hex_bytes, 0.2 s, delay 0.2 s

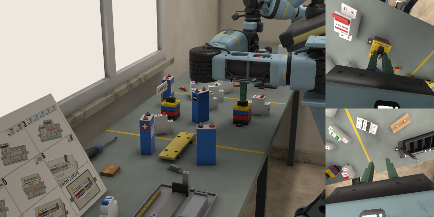R 375 407 1892, -1 100 -1, 45 1 89, 33. L 285 512 1541, -1 100 0, -28 0 -96, 15. Base. Camera 1470, -1 34 94, 100 2 0

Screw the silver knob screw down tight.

800800800800800800B247FE7FE7FC7FE8007F6DDA800800800
